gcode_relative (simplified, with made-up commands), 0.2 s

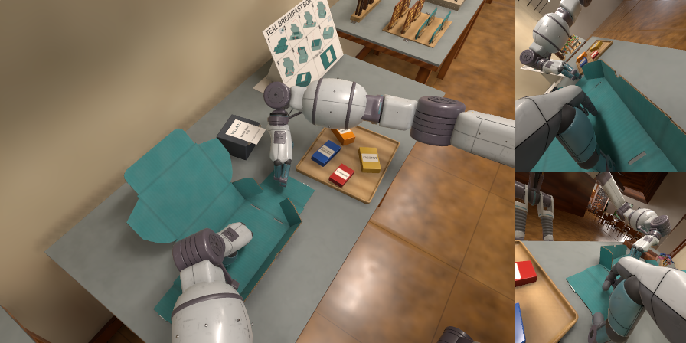R 789 -46 22, -17 6 -98, -57 81 15, 33, tips 23 21 136, 24 94 137, 9 54 93. L 717 258 21, 16 2 -99, -11 99 0, 69, tips 19 4 153, 18 -118 154, 9 -54 91. Base. Camera 375 533 942, 42 -45 -79, -73 -68 1

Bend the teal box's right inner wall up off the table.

T1 G91 G1 X10.4 Y1.2 Z-9.7 A0.0 B0.0 C0.0 S32.2
T2 G91 G1 X0.0 Y0.0 Z0.0 A0.0 B0.0 C0.0 S65.4
